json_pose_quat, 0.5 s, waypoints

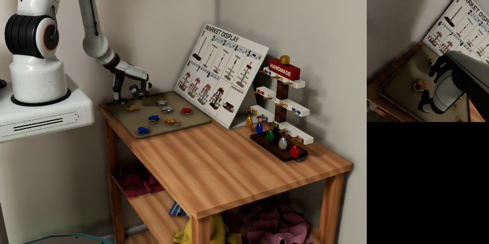R 437 260 37, 2 0 -100, 100 9 2, 28, tips 23 32 155, 23 102 156, 9 62 105, -14 57 94, -30 55 85. Camera -146 -1335 726, 41 81 -42, 89 -45 -1
{"arm": {"position": [0.437, 0.260, 0.037], "rotation": [0.008, 0.673, 0.740, 0.009], "gripper": 0.028, "thumb": [0.023, 0.032, 0.155], "index": [0.023, 0.102, 0.156], "middle": [0.009, 0.062, 0.105], "ring": [-0.014, 0.057, 0.094], "little": [-0.030, 0.055, 0.085]}}

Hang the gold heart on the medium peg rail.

{"arm": {"position": [0.436, 0.259, 0.003], "rotation": [0.008, 0.667, 0.745, 0.010], "gripper": 0.029, "ring": [-0.014, 0.058, 0.093], "little": [-0.030, 0.056, 0.084]}}
